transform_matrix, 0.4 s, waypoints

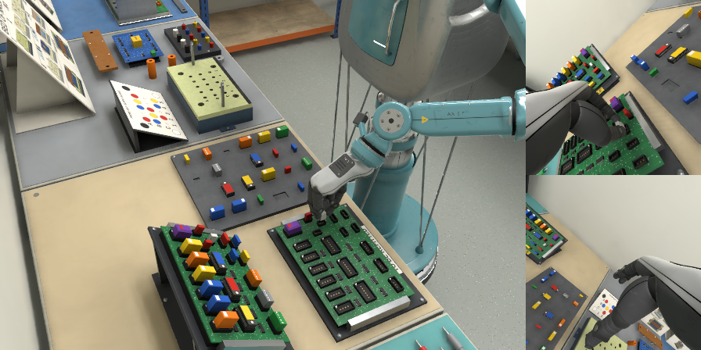R 467 69 393, 0 0 -100, 100 0 0, 96, tips 15 -12 123, 21 106 124, 4 106 125. L 454 354 48, 6 0 -100, -100 -5 -6, 1, tips 15 -35 124, 16 -58 125, 7 -45 63. Base. Camera 868 944 780, -32 -67 -67, -91 42 1
right matrix: 0.001 1.000 -0.001 0.467 1.000 -0.001 0.000 0.069 0.000 -0.001 -1.000 0.393; gripper: 0.096; thumb: 0.015 -0.012 0.123; index: 0.021 0.106 0.124; middle: 0.004 0.106 0.125
left matrix: 0.053 -0.997 0.061 0.454 -0.999 -0.053 -0.004 0.354 0.007 -0.061 -0.998 0.048; gripper: 0.001; thumb: 0.015 -0.035 0.124; index: 0.016 -0.058 0.125; middle: 0.007 -0.045 0.063
base: 0.000 0.000 0.000

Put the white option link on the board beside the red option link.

right matrix: 0.001 1.000 0.000 0.467 1.000 -0.001 0.000 0.070 0.000 0.000 -1.000 0.393
left matrix: 0.053 -0.997 0.059 0.454 -0.999 -0.053 -0.001 0.355 0.005 -0.059 -0.998 0.045; thumb: 0.016 -0.046 0.120; index: 0.018 -0.046 0.121
